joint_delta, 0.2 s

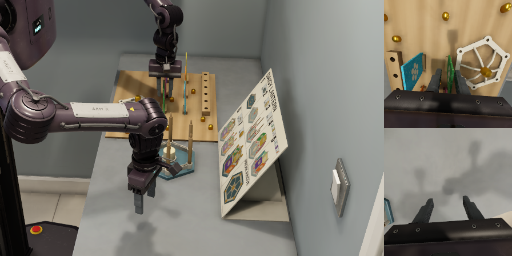R joints 65 44 -86 86 -75 -16 140, 482 -231 95, -1 0 -100, -19 -98 0, 64. L joints 77 67 -110 100 -59 -10 41, 405 349 83, 0 0 -100, -99 -17 0, 28. Torso joints 850. Base. Camera 768 -1345 1123, -13 82 -57, 98 18 4

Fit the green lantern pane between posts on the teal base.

L486492497488518496496500 B500500500
